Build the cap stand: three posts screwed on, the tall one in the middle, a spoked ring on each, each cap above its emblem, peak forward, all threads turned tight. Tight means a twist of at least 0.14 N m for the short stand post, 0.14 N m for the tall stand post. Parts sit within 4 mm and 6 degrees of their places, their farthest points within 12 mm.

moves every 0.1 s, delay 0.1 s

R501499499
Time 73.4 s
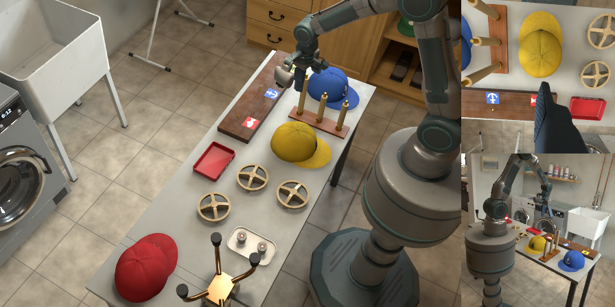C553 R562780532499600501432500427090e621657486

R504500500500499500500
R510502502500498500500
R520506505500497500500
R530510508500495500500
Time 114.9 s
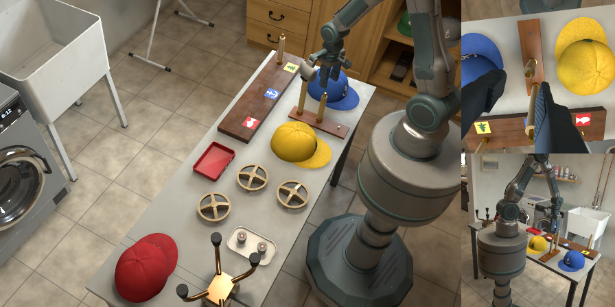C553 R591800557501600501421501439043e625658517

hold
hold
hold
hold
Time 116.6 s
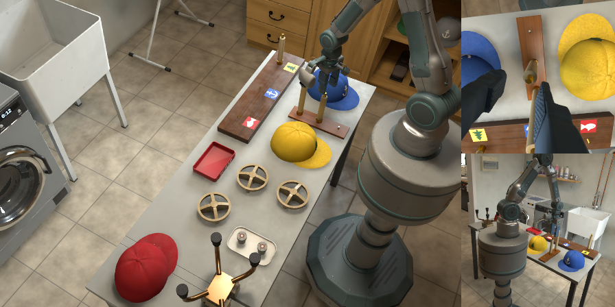C553 R591809559500600500421500439044e621662523

R501522499
R500530499
R501534499
R502530500
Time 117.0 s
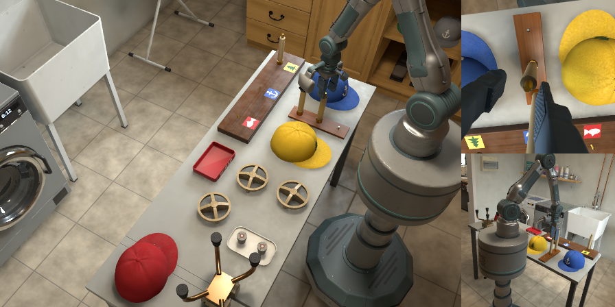C553 R591819559500600500420500440044e615669530

R503520500
R502510500
R502503499
hold
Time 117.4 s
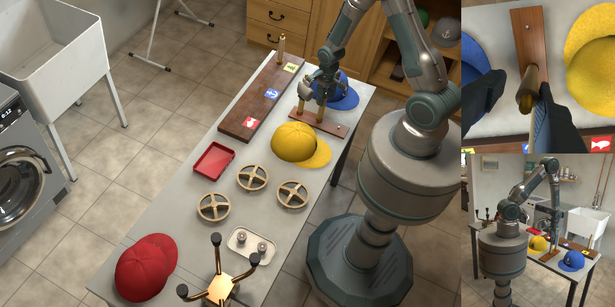C553 R592827559500600500420500440044e612674534

hold
R500499500500500500460
R500499499500500500460
R500499499500500500460
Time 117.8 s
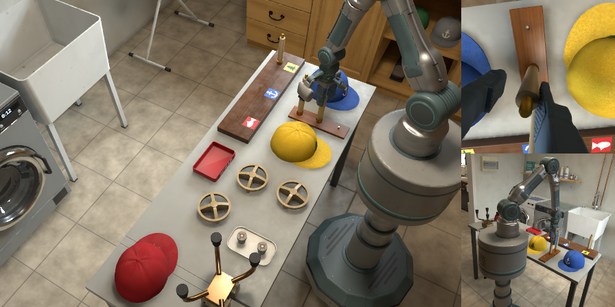C553 R592827559500600500420500440036e612674534

R501499499500500500475
hold
hold
R500495499
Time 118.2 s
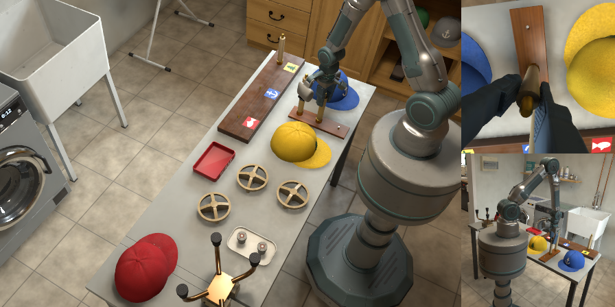C553 R592828559500600500420500440024e612674534

R500490499
R500480499
R500470498500499500500
R499464497500492500500
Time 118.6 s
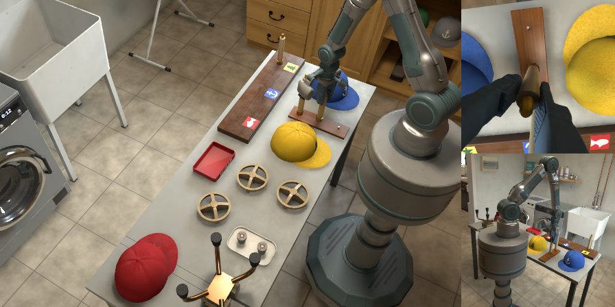C553 R592822559500600500420500440024e616669530

R497464494500483500500
R493470491500471500500
R489478487500460500500
R487485485499451500500
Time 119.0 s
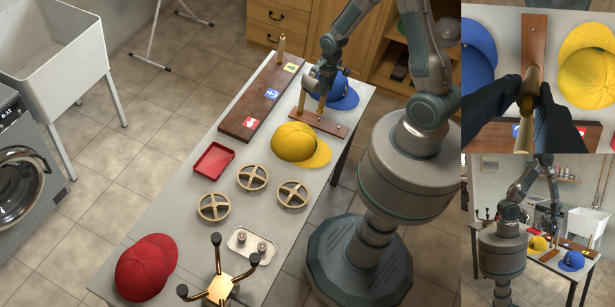C553 R590809556500600500442500419024e620661520

R487488483499446500500
R487489483499445501500
R487489483499445501500
R483490486500447500500
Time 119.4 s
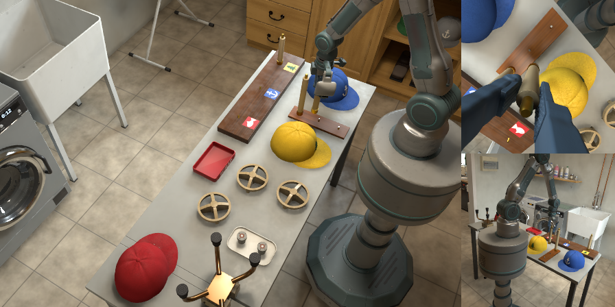C553 R584805550500600500515500401024e620659515

R477490491500449500500
R467491497500453500500
R459492504499456501500
R452492509499460501500
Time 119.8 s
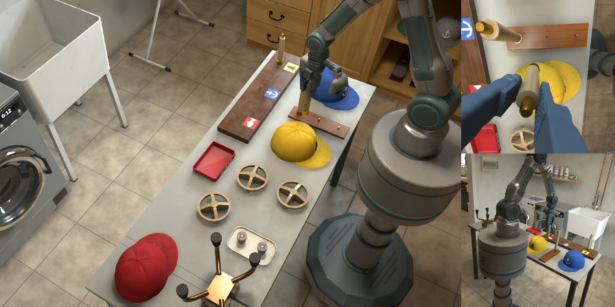C553 R573801547501600500576499435024e615660512

R448493512500462501500
R447493513500462501500
R447493514500462501500
R447492514500463502500
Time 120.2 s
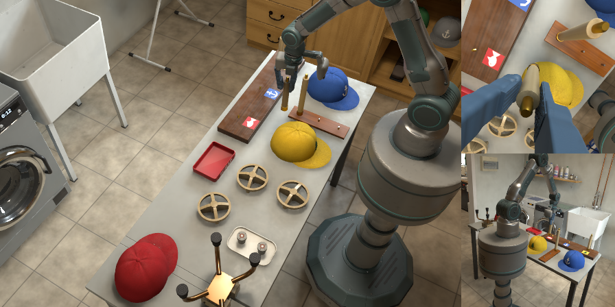C553 R551798553501600499599499485024e604668515

R447492514500463502500
R447492513500463502500
R447493513500463501500
R451498512500466501500
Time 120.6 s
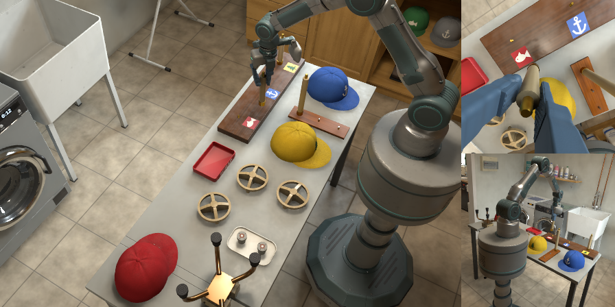C553 R529796559501600499593499538024e593678518

R458505511500470502500
R470519508500478502500
R482531505501486502500
R493540502501494501500
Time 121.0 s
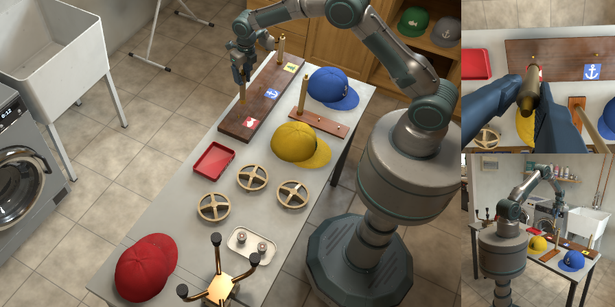C553 R513800563501600499572500570024e583691521

R499540501500498501500
R502532500
R502521500
R502509500
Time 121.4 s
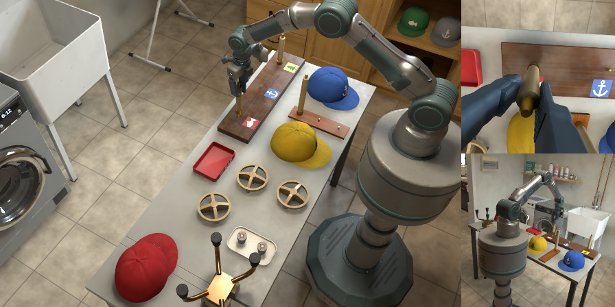C553 R511816563500600499569500572024e579698523

hold
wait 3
R502498500
R503498500
hold
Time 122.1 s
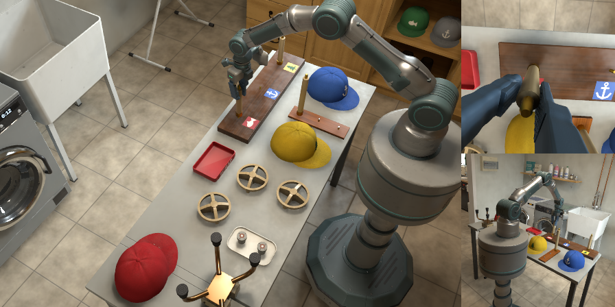C553 R511817563500600500569500572024e579699524

hold
hold
R500498500
R499498500
R499498500
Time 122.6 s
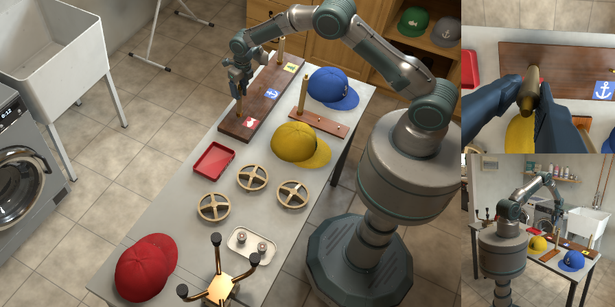C553 R511817563500600500569500572024e579699524

R500498500501500500500
R500497500
hold
hold
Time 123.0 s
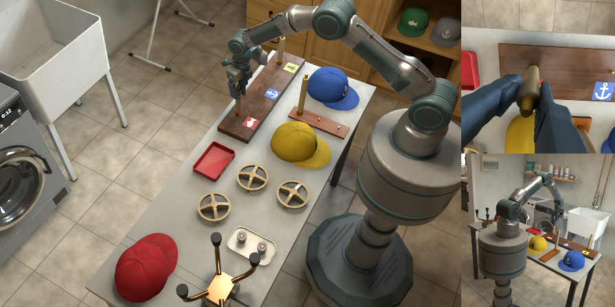C553 R511817563500600501569499572024e579699523

hold
R502499500
R503500500
R503502499
R502503499
R501504499
